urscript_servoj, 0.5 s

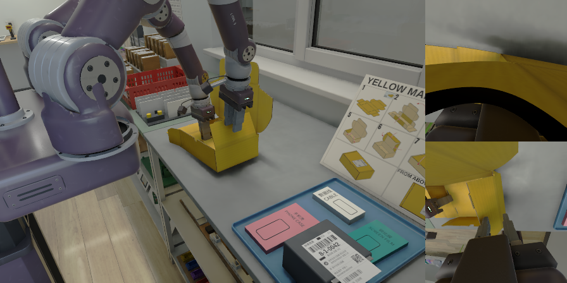R joints -19 47 8 97 21 27 1, 459 -11 944, 0 17 -99, 0 -99 -17, 30. L joints 8 64 25 68 14 25 -22, 498 224 795, 0 -11 -99, -2 -99 11, 7. Torso joints 790. Base. Camera -6 -657 1323, 45 75 -48, 84 -55 -6
servoj([-0.3360, 0.8181, 0.1322, 1.6988, 0.3702, 0.4671, 0.0106]) # right
rq_move(173) # right
servoj([0.1347, 1.1145, 0.4369, 1.1794, 0.2524, 0.4363, -0.3843]) # left
rq_move(237) # left
set_torso([0.790])
set_base([0.000, 0.000, 0.0000])

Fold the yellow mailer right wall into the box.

servoj([-0.3275, 0.9892, 0.2066, 1.5797, 0.6127, 0.3606, -0.2433]) # right
rq_move(64) # right
servoj([0.1250, 1.1388, 0.4327, 1.1709, 0.2368, 0.4171, -0.3616]) # left
rq_move(255) # left
set_base([0.000, 0.000, -0.0001])
